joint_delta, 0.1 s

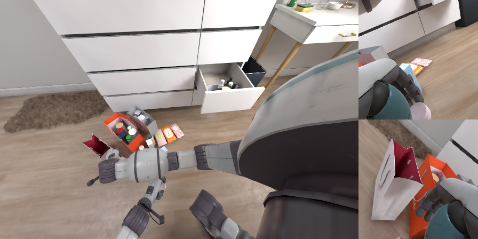R joints 60 12 -48 95 -16 -84 72, 713 12 245, 0 0 -100, 92 -40 0, 71, tips 21 12 153, 30 104 154, 6 104 155. L joints 66 41 -85 111 7 -29 41, 419 -60 196, -9 -24 -97, -60 79 -14, 31, tips 22 -31 153, 30 -84 154, 5 -82 154. Torso joints 112. Camera 284 -57 1024, 36 -45 -82, -78 -62 0

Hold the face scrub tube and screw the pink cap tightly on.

R496492495446487550524501t500500500i500500500m500500500 L494576510520544623528486t502479495i499515496m501508497
